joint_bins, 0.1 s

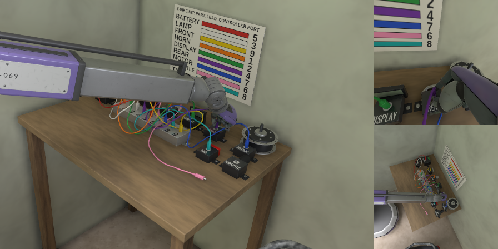R joints 11 77 295 25 -42 9, 916 -74 58, 9 50 -86, 92 -37 -12, 0, tips 13 38 122, 16 59 122, 7 32 69, -8 29 64, -17 31 56. Torso joints 697. Base. Camera 37 -824 663, 61 63 -48, 75 -66 9

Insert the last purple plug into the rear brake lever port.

128 128 128 128 128 128 1 129 130 127 129 127 127 128 128 128 128 128 128 128 128 128 128 128 128 128
